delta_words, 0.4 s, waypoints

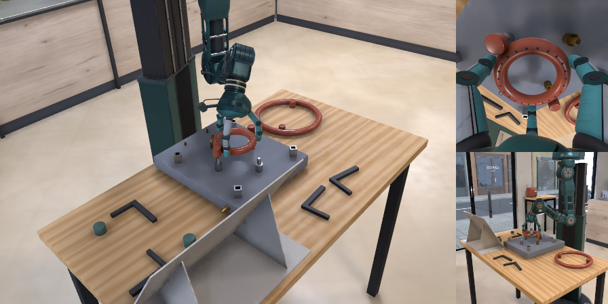R -11 687 1053, 0 100 0, 37 0 93, 124, tips 0 -72 154, 62 36 154, -59 34 155. Base. Camera 809, -3 57 82, 100 5 0

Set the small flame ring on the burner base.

R down 9 near 1 tipaway 0 close 15t500528501i462475498m535480498 B500500499
